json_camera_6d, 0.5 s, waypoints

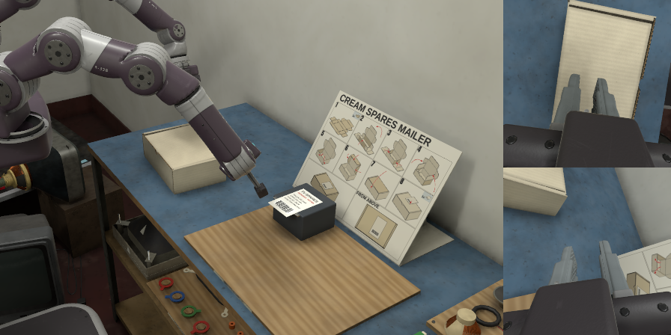R -24 -20 1524, 3 -2 100, 69 -72 -4, 30. L -182 -165 1740, 20 97 14, -88 24 -40, 19. Base. Camera 1673, 1 -86 -50
{"right": {"position": [-0.024, -0.020, 1.524], "rotation": [-0.720, -0.694, 0.003, 0.693, -0.720, -0.037], "gripper": 0.030}, "left": {"position": [-0.182, -0.165, 1.740], "rotation": [0.420, 0.046, -0.906, -0.885, 0.242, -0.398], "gripper": 0.019}, "base": [0.000, 0.000, 0.000]}

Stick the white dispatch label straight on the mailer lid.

{"right": {"position": [0.010, 0.060, 1.413], "rotation": [-0.865, -0.466, 0.186, 0.361, -0.835, -0.415], "gripper": 0.030}, "left": {"position": [-0.182, -0.165, 1.740], "rotation": [0.420, 0.045, -0.906, -0.885, 0.243, -0.398], "gripper": 0.019}, "base": [0.000, 0.000, 0.000]}
